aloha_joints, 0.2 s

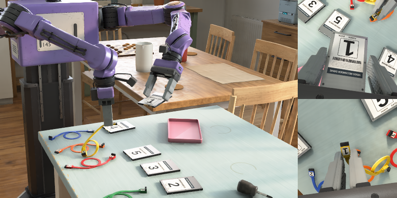R joints 105 -1 51 52 107 79 -50, 619 -11 83, 3 7 -100, 92 -38 0, 13. L joints 103 49 70 86 -42 -55 151, 623 164 151, 28 -57 -78, -92 -40 -3, 69. Torso joints 714. Camera 1819 -541 598, -83 47 -32, 49 87 2
[1.791, 0.854, 1.220, 1.504, -0.728, -0.968, 2.641, 0.73, 1.825, -0.011, 0.888, 0.907, 1.875, 1.383, -0.874, 0.14, 0.714]

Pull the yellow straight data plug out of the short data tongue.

[1.826, 0.997, 1.137, 1.611, -0.856, -0.801, 2.746, 0.63, 1.731, -0.077, 0.876, 0.821, 1.860, 1.351, -0.845, 0.00, 0.714]
